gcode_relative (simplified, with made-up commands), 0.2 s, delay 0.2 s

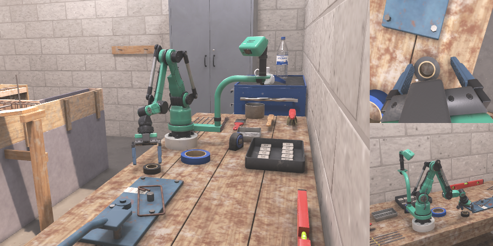R 336 -17 44, 46 20 -87, 41 -91 0, 76. Camera 1389 452 446, -93 -29 -23, -29 96 -2

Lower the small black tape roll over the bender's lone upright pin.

G91 G1 X0.0 Y0.5 Z-4.6 A0.0 B0.0 C0.0 S35.8
